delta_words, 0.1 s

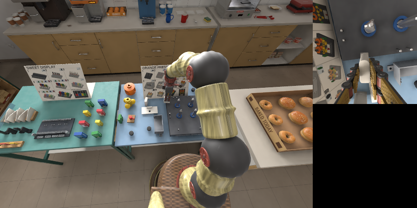R 89 796 561, -1 100 0, -4 0 -100, 21. Base. Camera 933, 0 85 53, 100 0 0

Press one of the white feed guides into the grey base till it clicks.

R right 40 away 31 ccw 3 close 8
